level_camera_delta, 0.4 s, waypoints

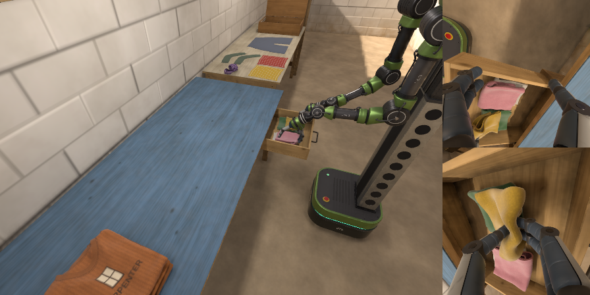R 581 973 1383, -41 90 17, 83 44 -34, 4, tips 0 -16 145, 12 4 147, -12 7 147. L 407 892 1081, -19 98 8, -97 -20 11, 110, tips 0 64 145, 12 -63 146, -12 -63 146. Base. Camera 1725, -1 67 75, 100 2 0

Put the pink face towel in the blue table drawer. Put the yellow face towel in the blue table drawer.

R497511501499499498496t500519492i500485493m500484493 L500500500500500500499t500499500i500501500m500500501
